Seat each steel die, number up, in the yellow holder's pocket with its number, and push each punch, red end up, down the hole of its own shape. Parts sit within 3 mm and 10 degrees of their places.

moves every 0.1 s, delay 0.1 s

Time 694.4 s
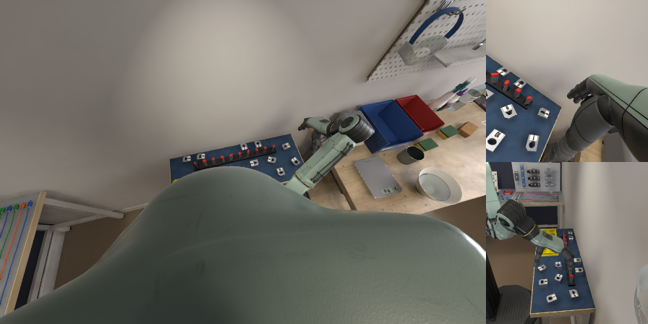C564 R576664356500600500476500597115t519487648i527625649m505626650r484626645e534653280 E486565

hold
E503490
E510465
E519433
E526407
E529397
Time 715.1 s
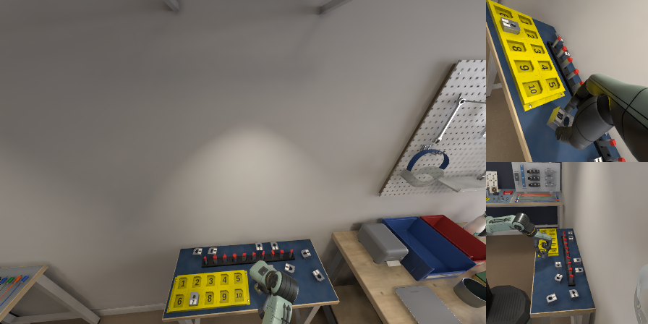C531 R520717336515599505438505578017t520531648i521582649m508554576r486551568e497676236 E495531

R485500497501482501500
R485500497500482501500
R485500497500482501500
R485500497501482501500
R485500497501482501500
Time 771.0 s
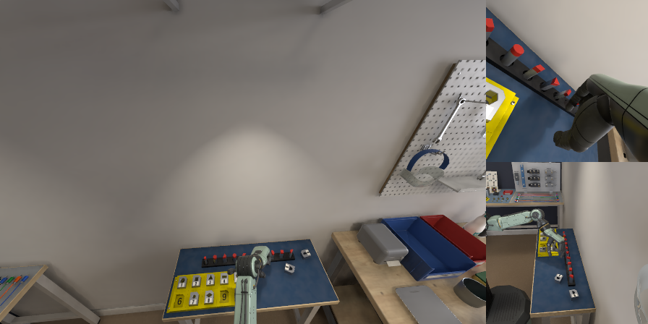C531 R529718355535593491522501598030t519522649i519590650m508552590r487548580e499676244 E495531

R550499508501508500500
R549500508501508500500
R545502507501508500500
R538504506501507500500
R525506504500504500500
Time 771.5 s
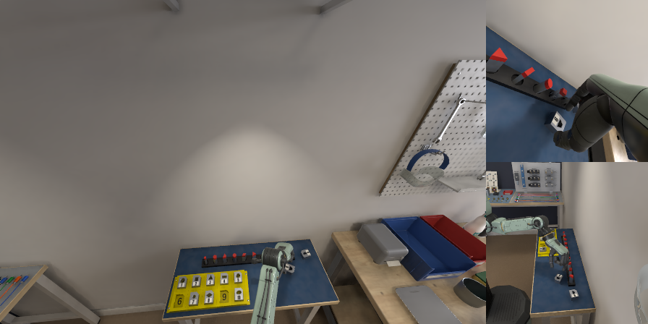C531 R557718359531594487537501593030t519522649i519590650m508552590r487548580e504675256 E495531

R514506503500502499500
R506504501
hold
hold
hold
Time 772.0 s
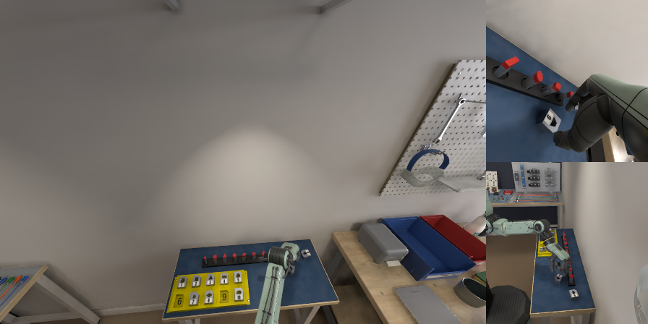C531 R561720360532594486539500592030t519522649i519590650m508552590r487548580e506675258 E495531

R499508501
R499516500
R500518500
R500515500501500500500t500502500i500498500
R500511500t500505500i500495500
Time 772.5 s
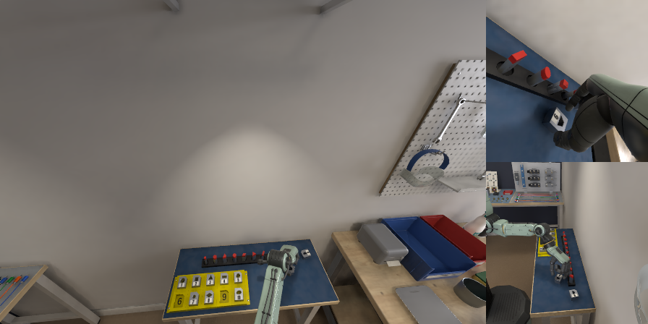C531 R561727360532594487539500592029t519522649i519590650m508552590r487548580e505675257 E495531

R500509499t500508500i501492500
Rt500510500i501490500
Rt500503500i500497500m500501500
Rt501511498i501490498m500501497r500501498
Rt502521494i503480494m500499496r500500496
Rt502526492i504474492m500500496
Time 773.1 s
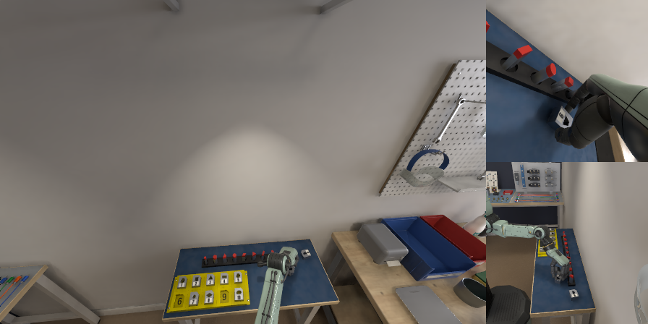C531 R561729360532594487539500592018t520530649i520582650m508553588r487549579e505675257 E495531

R498495500500499501500m500500496r500500496
R496489499500498501500t502527492i504473492m500500496r500500497
R491485496500493500500i504473491m500500496r500500497
R485484493500488500500m500500496r500501497
R480486491501485501500m500500496r500501497
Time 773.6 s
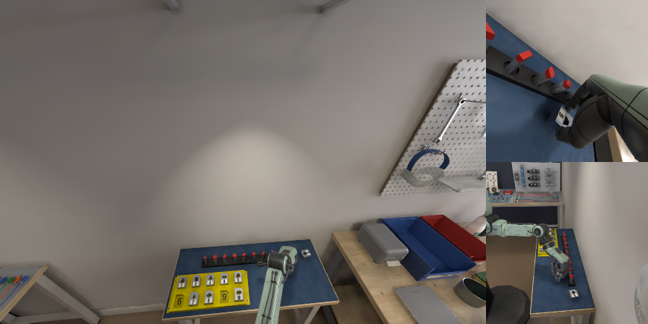C531 R558725358532594489532500595017t520531648i520582650m508552582r487548573e504676253 E495531

R477488491501483501500
R476490491500483501500m500501497r500501497
R476492491500483501500
R476494492500482501500
R476495492500482501500m500501499r500502498
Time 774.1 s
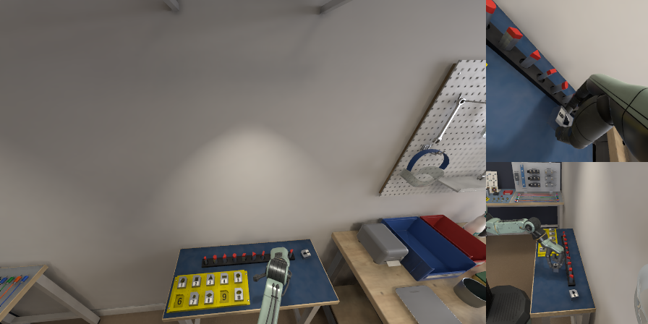C531 R545720354533594501500499600017t520531648i520582650m508553577r487550569e500676243 E495531

R476495491500482502500
R476495491500482502500
R476497492500482501500
R476497492500482501500
R476497491499482502500
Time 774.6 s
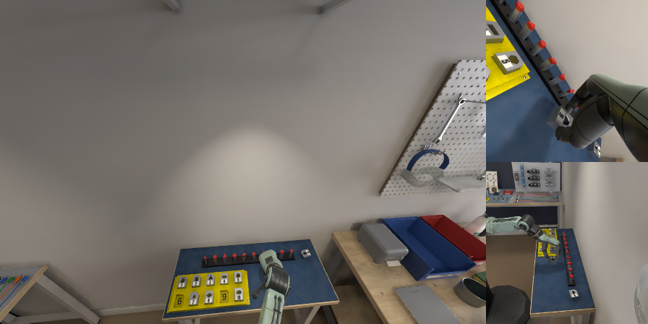C531 R532718350530595512466499594018t520531648i520582650m508554576r487552567e498676237 E495531

R476497491499483502500
R477498492499483501500
R476498492500482501500
R476498492500482501500
R476499491499482501500
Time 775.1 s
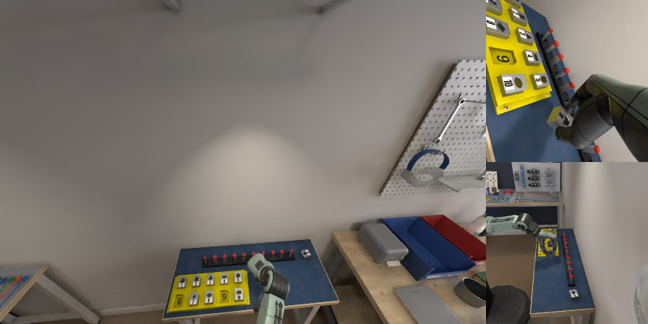C531 R518717345523595520436499577018t520531648i520582650m508554576r487552567e497676235 E495531

R476499491499482501500
R476499491499482501500
R475499491499482501500
R475499491500482501500
R475499490500482501500
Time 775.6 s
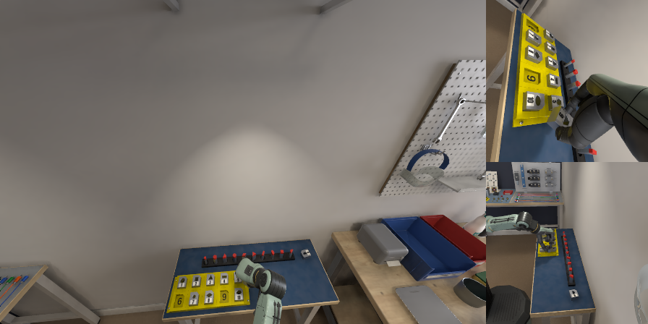C531 R504716341515595526414500551018t520531648i520582650m508554576r487552567e497676234 E495531

R475500490500482501500
R476501490500483500500
R475502490500483500500
R475503489500482501500
R475504489501482501500
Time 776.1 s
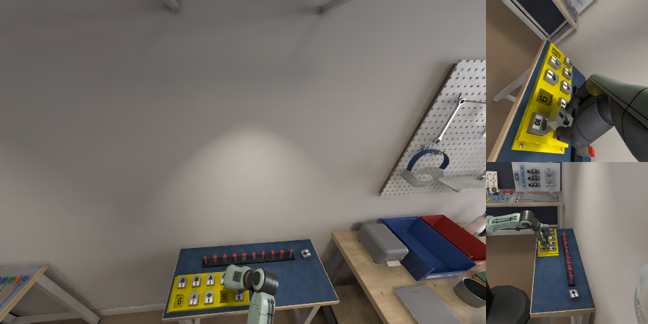C531 R491717336507595530403500523018t520531648i520582650m508554576r487552567e498676234 E495531

R477506489501484500500
R481509489501487500500
R487509492502491501500
R492508494501495501500
R496504497500498500500
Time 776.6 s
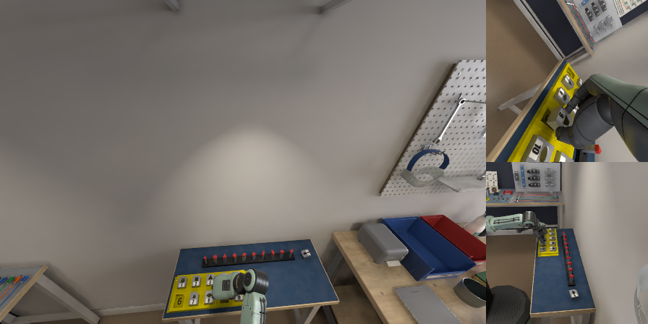C531 R479722330498594534400499495018t520531648i520581650m508554576r487552567e498676233 E495531

R499501499500499500500
hold
hold
hold
R500501500500499500500
R500503500501498500500
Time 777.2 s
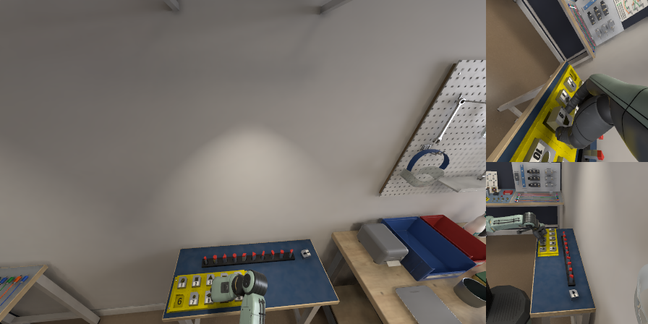C531 R479723330497594534400499493018t520531648i520581650m508554576r487552567e498676233 E495531

R500505500
R500505499
R500504499
R500504499
R500505500
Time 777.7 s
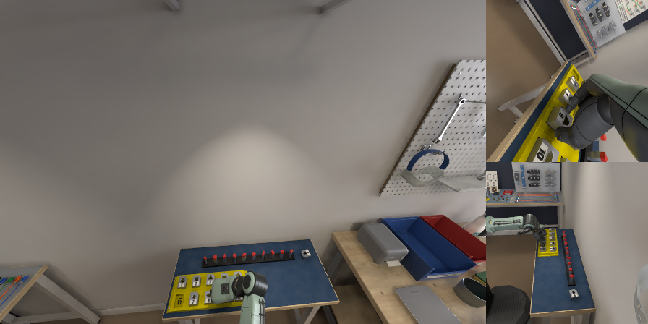C531 R479726330497594534400499492018t520531648i520581650m508554576r487552567e498676233 E495531

R500505500
R500503500
hold
hold
Rt501519495i503481495
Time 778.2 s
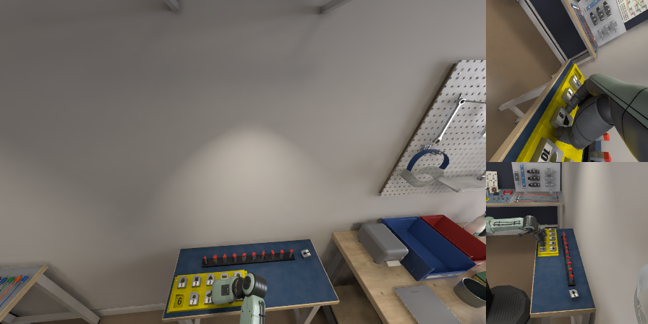C531 R479728330497594534400500492018t519531648i520582650m508554576r487552567e498676233 E495531

Rt500506499i501494499
R500499500t500499500i500501500
hold
R500499500t500499500
R500498500i500501500
R500493500t500497500i499503500
R502488501t501499500i500501500
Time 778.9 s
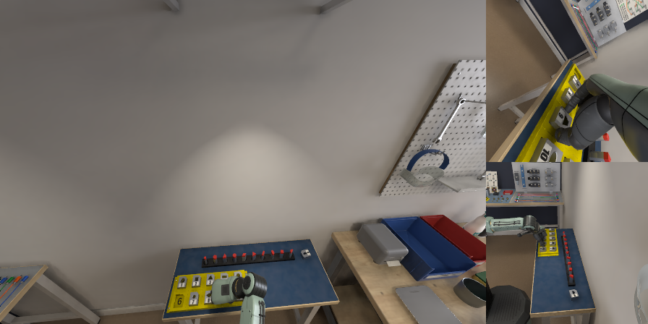C531 R479727330497594534400500492021t519528649i520584650m508554576r487552567e498676233 E495531

R512483506499504499500t501495500i500504500m500499502r500499502
R524480512497509500500t500495500i500504500m500499506r500498506
R536483518496513501500m500498509
R543488521495516500500m500499509r500499506
R546491522495517500500m500500507r500499506
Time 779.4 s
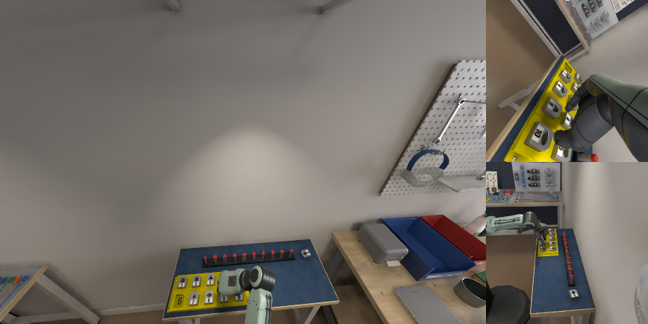C531 R491718336501595531400499507029t520523649i519589650m508552583r487550573e499676241 E495531

R547493523496518500500r500499506
R547495523496518500500m500500502r500499504
R547496522496518501500r500499502
R548496522496518501500m500500501
R548497522496517501500
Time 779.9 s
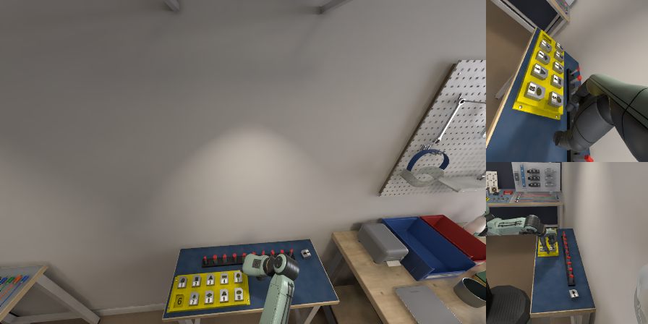C531 R515715346507597522407498537030t519522649i519590650m508552589r487549579e504676252 E495531

R548497522496517501500
R548497523497518501500
R548497523497518502500
R547498522497518502500
R548498522497518502500
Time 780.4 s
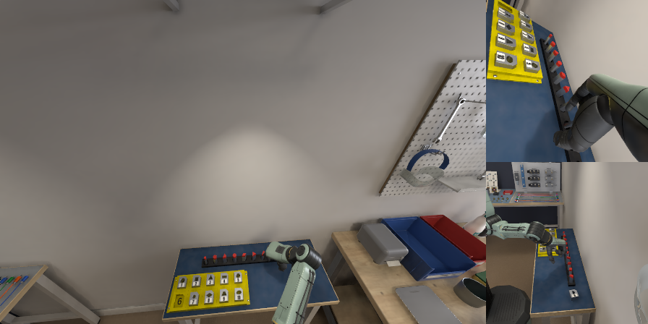C531 R542713358508599512424498565030t519522649i520590650m508552589r487548579e516672266 E495531

R548499522498517502500
R548500522498517502500
R548501522498518502500
R548503522498518503500
R547506521498517503500
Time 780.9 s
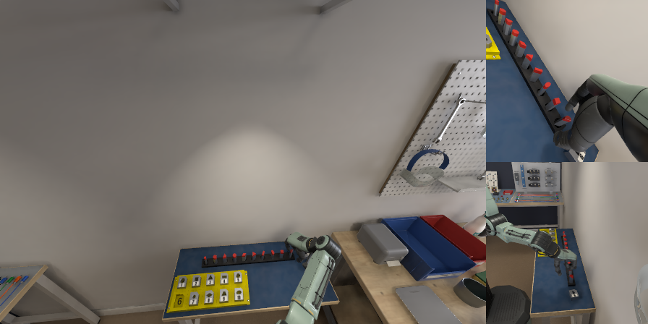C531 R568713370505600504450499587030t519522649i520590650m508552589r487548579e530664278 E495531

R542510519499516502500
R536513516500513501500
R523512510500509500500
R511509505500505500500
R503506502
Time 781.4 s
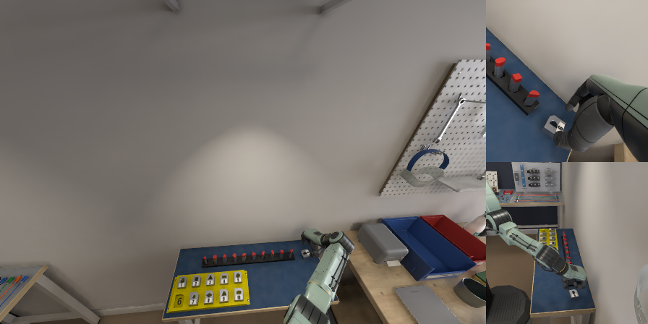C531 R589718379499600500475500597030t519522649i520590650m508552589r487548579e543653288 E495531

hold
hold
hold
R498509500
R496517500500500499500
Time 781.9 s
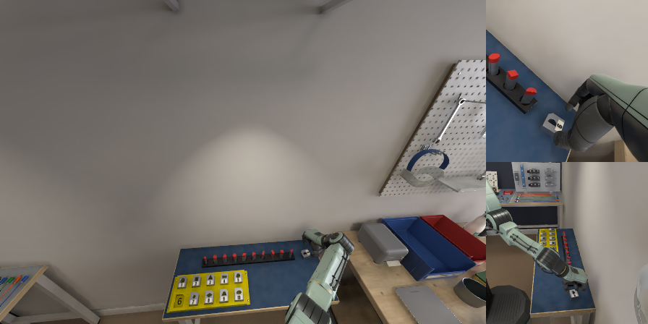C531 R590720380499600500476500597030t519522649i520590650m508552589r487548579e544653289 E495531

R496518500
R497515500t500502500i500498500
R499512500t500506500i500495500
R500508500t500509500i501491500
R500504500t500511500i501490500
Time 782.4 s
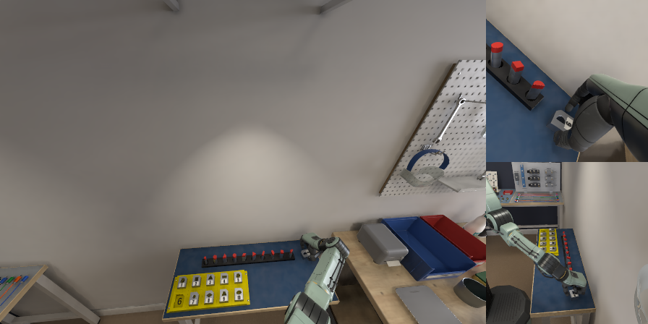C531 R589728380500600500476500597027t520524649i520588650m508552589r487548579e544653290 E495531

Rt500506499i500493499m500500499
Rt501514496i502486496m500500497r500500497
Rt502524492i503477492m500500496r500500496
R500499500t502527492i504475492m500500496
R499495499t502528492i504474492m500500496r500500497
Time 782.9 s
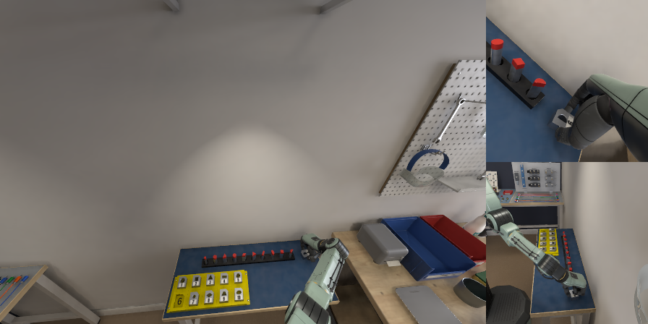C531 R589730379500600500476500597017t520530648i520581649m508552586r487548576e544652290 E495531

R497490497500501500500m500500496r500500497
R491486492501504500500m500500496r500500497
R485484486501506500500t503527492m500500496r500501497
R481484482500508500500m500500496r500501497
R478486480500509500500
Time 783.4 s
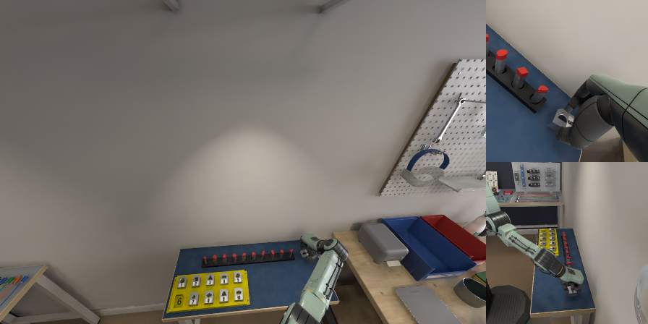C531 R584724375501600501483499599017t519531648i520581650m508553580r487549572e534662280 E495531

R475488479500510501500m500501497r500501497
R470489478500511501500
R465491477500512500500
R459494478500513500500m500501499r500502499
R455498482500514501500
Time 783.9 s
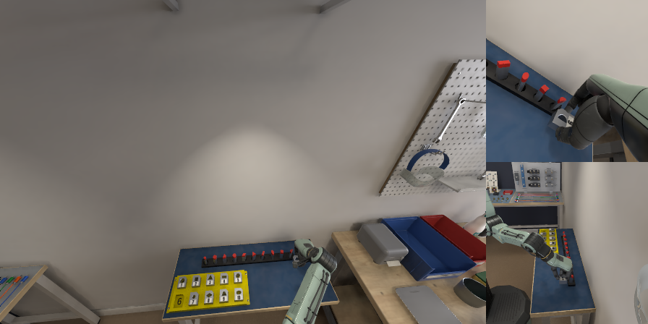C531 R570718364501600502502498600017t519531648i520581650m508554576r487550568e520671266 E495531

R453502486499513501500
R453505489499513501500
R453507491499513500500
R453509491499512500500
R456510492500511501500
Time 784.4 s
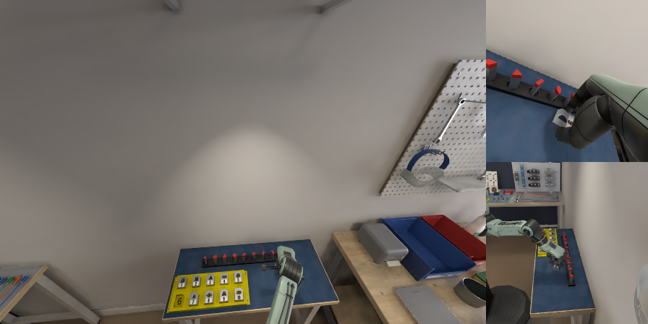C531 R544720356501600501528499596018t519531648i520581650m508554576r487552568e503676249 E495531

R462512493500510501500
R472511495500507501500
R483509497500504501500
R492506499
hold
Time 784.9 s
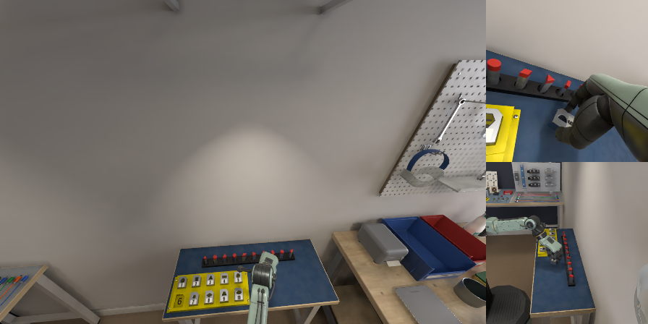C531 R526726353500600500543500590018t519531648i520581650m508554576r487552568e499676240 E495531

R499499500
hold
hold
R500500499
R500503499
R500504499
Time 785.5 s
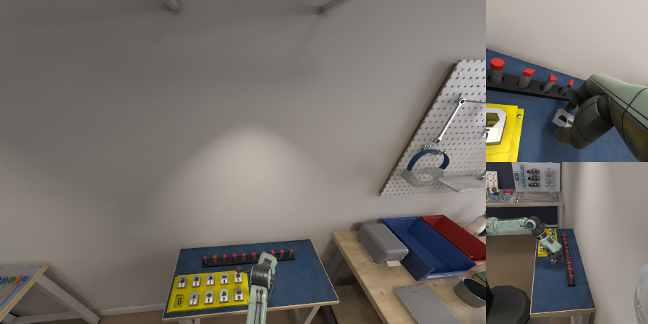C531 R525727353500600500543500590018t519531648i520581650m508554576r487552568e499676239 E495531

R500504499
R500504499
R500503500
R500501500
R500500500
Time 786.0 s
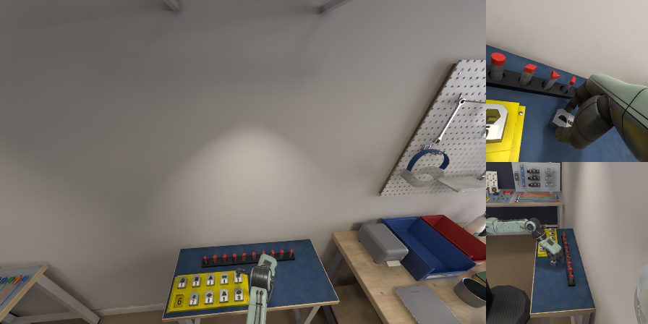C531 R525730353500600500543500590018t519531648i520581650m508554576r487552568e499676239 E495531

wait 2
Rt502515496i502485496
Rt500501500i500499500
R500499500t500499500i500501500
hold
R500499500t500500499i500501500
R500498500t500499500
R500493500t500497500i500503500
R500489500500500501500t500498500i500502500
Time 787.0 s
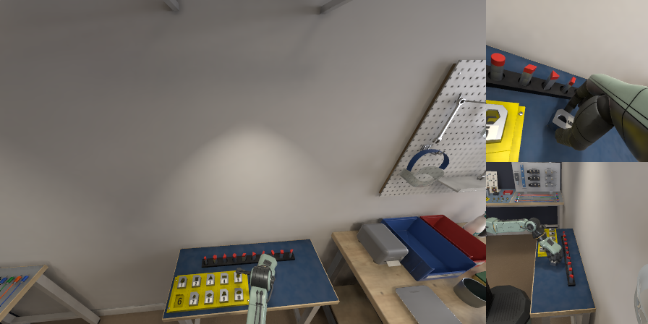C531 R525729353500600500543500590022t519528648i520584650m508554576r487552568e499676239 E495531

R503489499502500505500t501495500i500505500m500499503r500499503
R506490498505500510500m500499507r500497507
R508491496506500514500r500497508
R508493496507500516500i500502500m499500507r500498507
R508494496508500516500m499500507r500499505
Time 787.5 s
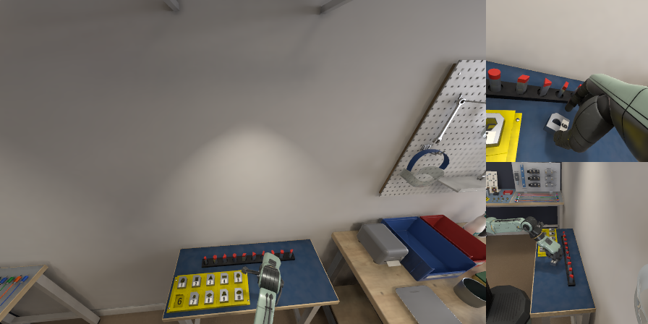C531 R527723352483598508543500590029t520523648i520589650m508553582r487549575e498676238 E495531

R508495496507501515500m500499506
R508496496507501514500m500500503r500500502
R507497497506500513500m500500502
R504499498504500509500
R503500499502500505500
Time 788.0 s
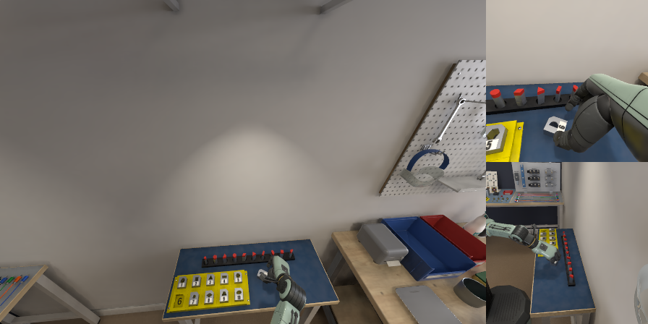C531 R530720351458588520543500590030t520522648i520591650m508553589r487548579e497676239 E495531

R501501499501500502500
R500500500
hold
hold
R495507502500499500500
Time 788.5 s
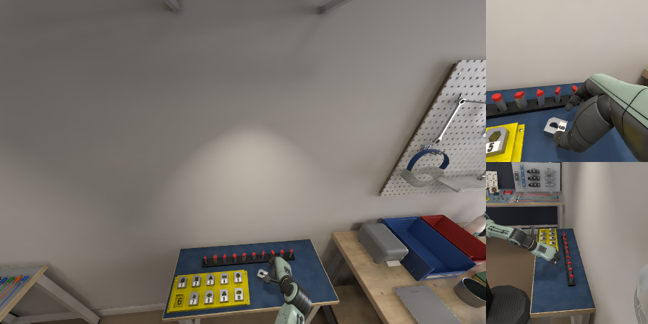C531 R530720351455587522543500590030t520522648i520591650m508553589r487548579e497676239 E495531

R490513505
R490514505
R492512503
R496511501500499500500
R499510500t500501500i500498500
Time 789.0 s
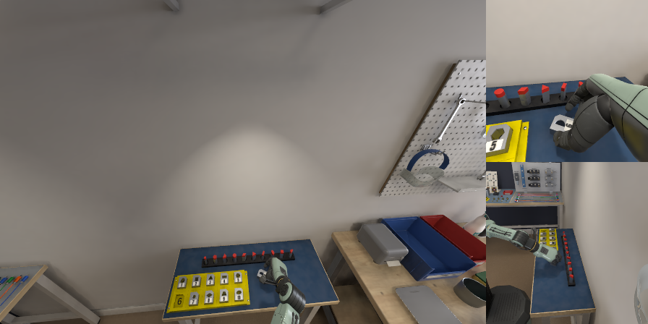C531 R526727352455587521542500591030t520522648i520591650m508553589r487548579e498676238 E495531

R500508500t500505500i500495500
R500506500t500508500i500491500
Rt500511500i501489500
Rt500503500i500496499
Rt500511498i501489497m500500497r500500498
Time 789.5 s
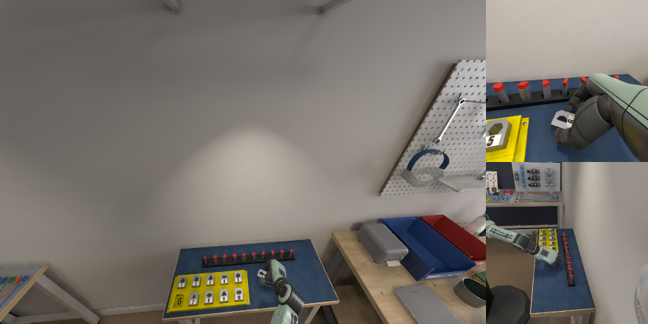C531 R526730352455587521542500591019t520529649i520583651m508553589r487548579e498676239 E495531

Rt502521494i503479493m500500496r500500496
R500499500t502526492i504474492
R499494500500501500500m500500496r500500496
R494488500499502500500t502526492i504474492m500500496r500500497
R481481501495503498500t503526492m500500496r500500497
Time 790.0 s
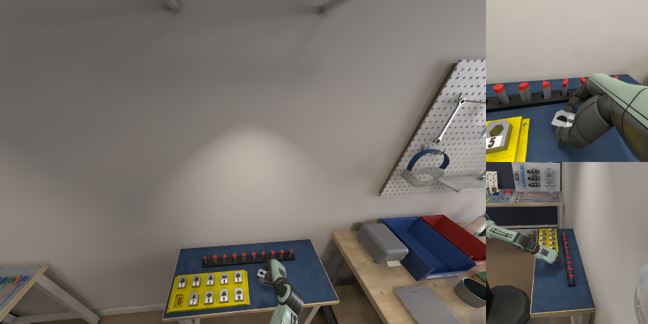C531 R525728352455587521543501590017t519531648i520582649m508553584r487548574e497676237 E495531

R469477502492505497500i504473492m500500496r500501497
R462479501491507498500
R459484500491508498500m500500496r500501497
R459487499492509498500
R461489498494510499500m500501497r500501497
